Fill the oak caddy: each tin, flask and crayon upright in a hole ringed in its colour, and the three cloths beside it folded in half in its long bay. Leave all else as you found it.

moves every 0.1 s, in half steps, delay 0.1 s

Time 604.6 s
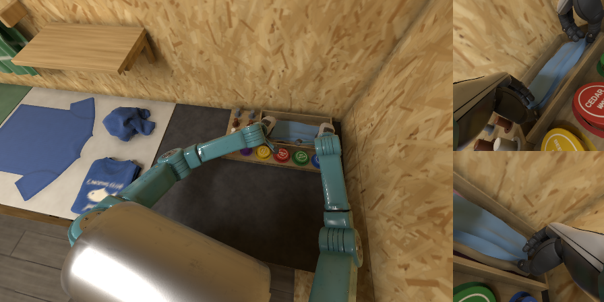C561 R585686365509598517547481586020t515529624i521564625m505565625e570657264 L535686374509598517455519413020t515471625i521436626m504436625e449656326

R500490500 L500492500
R500486500 L500486500
R500482500 L500482500
R500478500 L499476502
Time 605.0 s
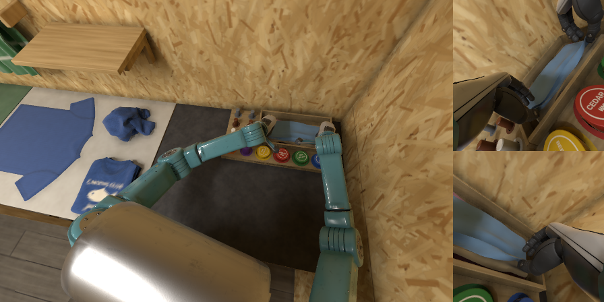C561 R585684365509598517547481586020t515529624i521564625m505565625e570656264 L535684374509598517455519413020t515471625i521436626m504436625e449656326

R499474502500498500500 L499472502499498502500
R499470502 L499468502e504480509
R499468502 L500468500500498500500e503480511
R497468501500498500500 L498468499
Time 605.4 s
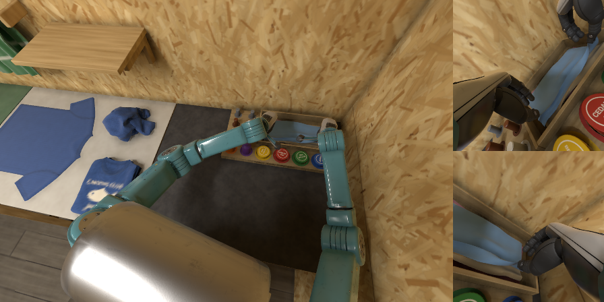C561 R585677365509598517546481587020t515529624i521564625m505565625e571653265 L534678374508598517455519413020t515471625i521436626m504436625e450652328

R497468501 L498468499500498500500
R497470501500498500500 L498468499
R496470500500498500500 L498468499502498501500
R494466501502498501500 L498468499503498499500
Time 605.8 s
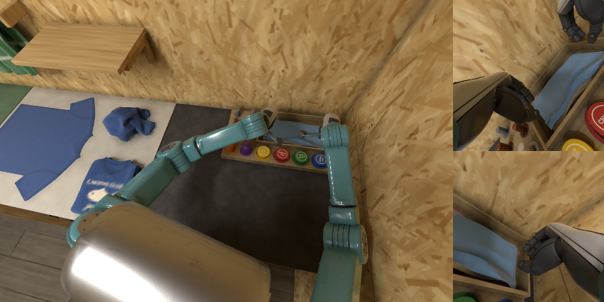C561 R584671365509598517545481587020t515529624i521564625m505565625e571651266 L534671374508598517456519412020t515471625i521436626m504436625e451649329

R494464501503496499500 L497466498501496498500
R494466501 L497464498
R496468500 L498466496500498500500
R497478501500498500500 L498478496
